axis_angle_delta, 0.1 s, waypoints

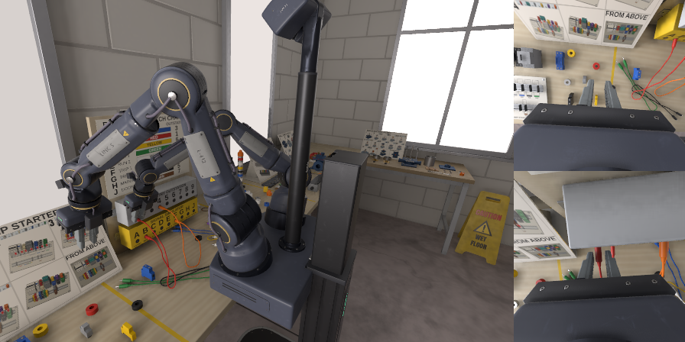R 549 160 180, 39 0 -92, 0 -100 0, 21. L 411 403 263, 27 -1 -96, -1 -100 0, 20. Base. Camera -272 685 679, 47 -82 -32, -86 -51 4

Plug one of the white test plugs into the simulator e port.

right position: -0.8 0.0 1.8; rotation: -0.53 -0.39 -0.75 0.3
left position: 0.1 -0.1 0.0; rotation: 0.20 -0.97 0.13 0.8
base: 0.1 0.0 0.0
